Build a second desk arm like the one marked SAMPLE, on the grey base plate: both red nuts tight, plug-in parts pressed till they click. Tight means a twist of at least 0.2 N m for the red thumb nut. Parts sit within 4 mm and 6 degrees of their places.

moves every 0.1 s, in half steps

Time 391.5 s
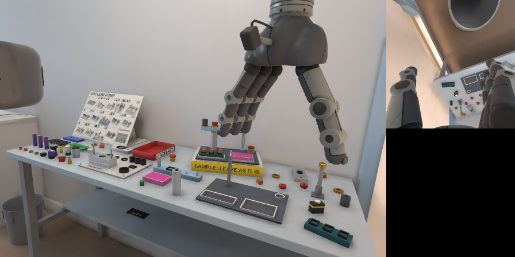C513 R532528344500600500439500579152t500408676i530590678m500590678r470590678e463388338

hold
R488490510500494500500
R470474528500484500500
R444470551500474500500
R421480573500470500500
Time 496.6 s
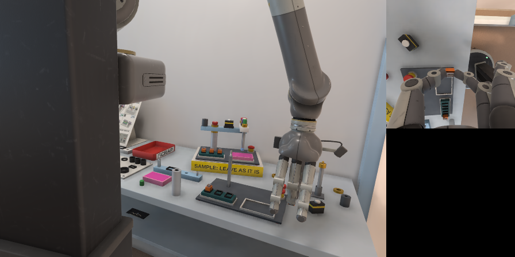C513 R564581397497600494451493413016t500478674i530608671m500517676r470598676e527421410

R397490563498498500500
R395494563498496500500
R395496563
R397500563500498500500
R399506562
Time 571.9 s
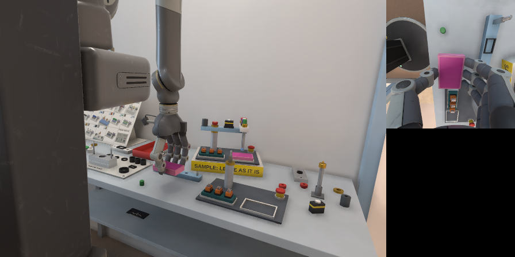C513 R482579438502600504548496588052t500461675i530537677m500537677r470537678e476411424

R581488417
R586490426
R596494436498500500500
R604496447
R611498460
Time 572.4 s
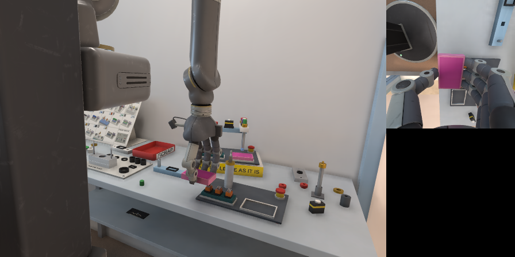C513 R508576418502600504546496588052t500461675i530537677m500537677r470537678e500409406

R612502468
R613506474
R614510480
R613522484500498498500
R603536486
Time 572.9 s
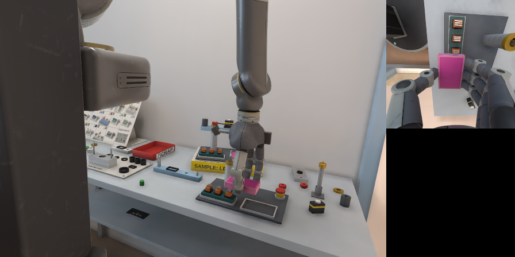C513 R537578412501600504546496589052t500461675i530537677m500537677r470537678e518415390

R570548492
R534552496
R510538498
R500518500
R498506500
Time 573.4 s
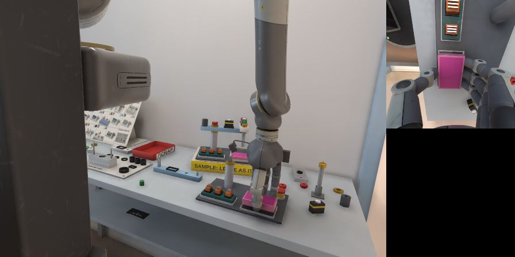C513 R550590410502600503546496589052t500461675i530537677m500537677r470537678e526427389

hold
hold
hold
hold
R500502500
R498508502
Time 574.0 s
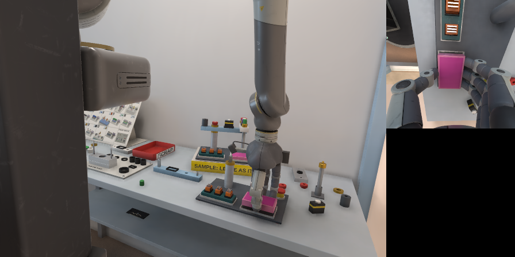C513 R550591410502600504546496589052t500461675i530537677m500537677r470537678e526427390

R498510502
R500510500
R500510500
R500510500
R500510500
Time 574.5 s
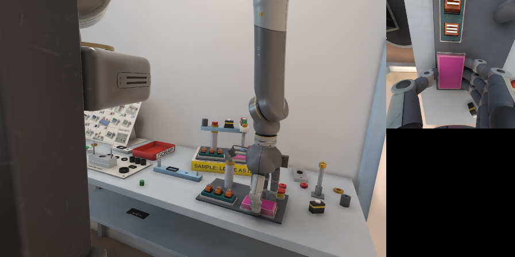C513 R550594410502600504546496589052t500461675i530537677m500537677r470537678e527430391

R500508500
R500506500
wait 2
Rt500514498i500492499m500493499r500492499
R498504500t500504500i500498500m500498500r500498500
Rt500499500i500501500m500501500r500501500
R500502500t500498500i500502500m500502500r500502500
R500494500t500497500i500503500m500503500r500503500
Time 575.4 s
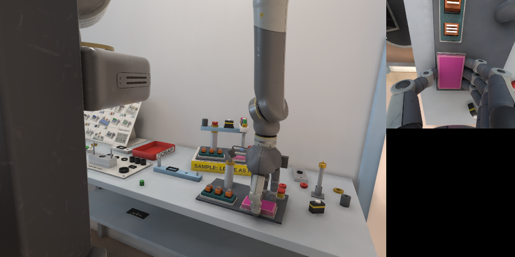C513 R550594410502600503546496589055t500460675i530538678m500538678r470538678e527430391

R498482500t500496500i500505500m500505500r500505500
R486464502t500493500i500506500m500506500r500506500
R471450507500498502500t500503501i500496500m500496500r500496500
R440450519t500504501i500495500m500495500r500495500
R411458528i500495500m500495500r500495500
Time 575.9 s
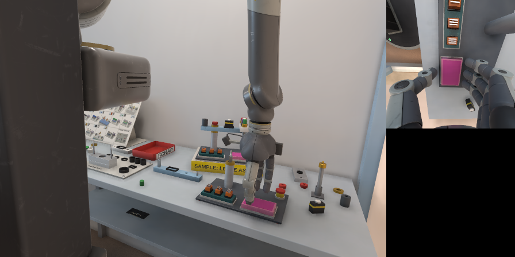C513 R542584412501600504545496589058t500458676i530539678m500539678r470539678e521420391

R397466536498500500500t500505500i500496500m500496500r500496500
R395472541i500498500m500498500r500498500
R400476546i500498500m500498500r500498500
R406476555t500504499i500498500m500498500r500498500
R412478566498498502500t500500501i500501500m500501500r500500501
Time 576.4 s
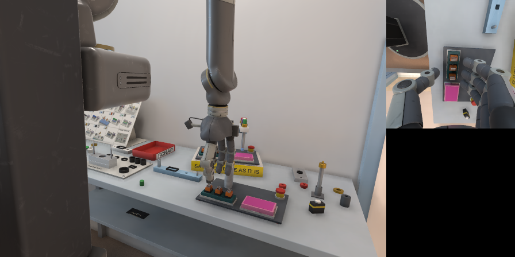C513 R517577423502600503545496589051t500462676i530536678m500536678r470536678e501410407

R421480579t500500501i500499500m500499500r500499500
R432486587t500499500
R442490596498500500500
R449496600
R451504604
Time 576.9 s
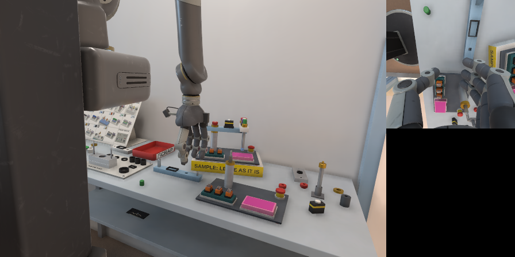C513 R497572447501600502544498590049t500462676i530535678m500535678r470535678e481410420

R457522601500498502500
R465536591
R477548563500500500500
R487550533
R496536513
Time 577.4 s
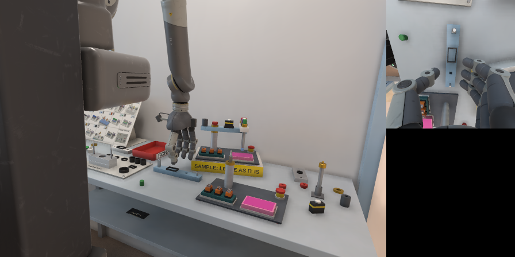C513 R487583470501600500544499590049t500462675i530535678m500535678r470535678e474423433

R500520502
R500508500
hold
hold
hold
hold
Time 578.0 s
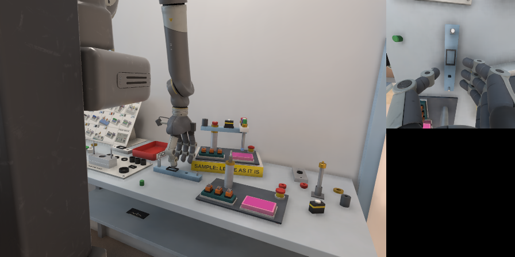C513 R487586471501600501544499590049t500462675i530535678m500535678r470535678e474425434

R502520500
R502538500500498500500
R502546500
R500544502t500503500i500496500m500496500r500496500
R500532500t500504500
